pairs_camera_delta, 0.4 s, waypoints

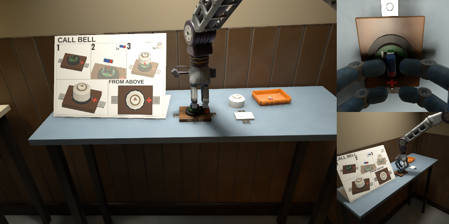R 108 -25 862, 6 86 50, 4 -51 86, 14, tips 18 -15 130, 18 15 131, -18 14 130, -18 -14 130. Camera 456, -5 -86 -50

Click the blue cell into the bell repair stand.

position x=-2 y=-4 z=-5 rotation rx=-0.1 ry=-0.5 rz=-0.1 grip=-14 thumb thumb_x=+0 thumb_y=+7 thumb_z=+0 index index_x=+0 index_y=-8 index_z=+0 middle middle_x=+0 middle_y=-8 middle_z=+0 ring ring_x=+0 ring_y=+8 ring_z=+0
